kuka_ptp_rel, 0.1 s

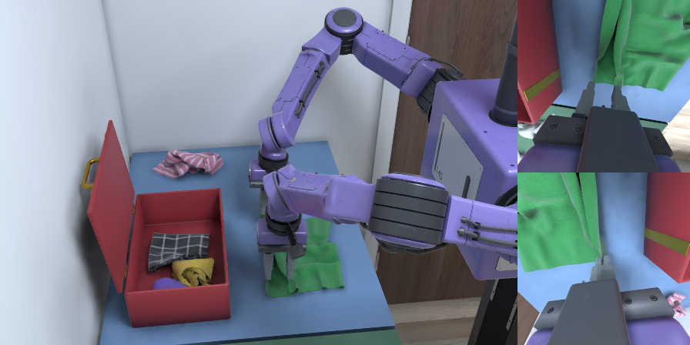R joints 118 47 50 115 -66 -74 -9, 482 -195 57, 13 0 -99, 99 2 13, 2. L joints 118 15 54 100 -49 -70 0, 472 27 64, 6 0 -100, -100 1 -6, 33. Torso joints 672. Base. Camera 560 856 890, -5 -82 -57, -100 7 -2

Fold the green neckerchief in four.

R: PTP_REL {A1 0.08, A2 0.01, A3 0.02, A4 0.02, A5 0.09, A6 -0.07, A7 0.00}
R: GRIP(1.7)
L: PTP_REL {A1 -0.86, A2 -0.14, A3 -0.23, A4 -0.57, A5 -1.08, A6 0.92, A7 -0.46}
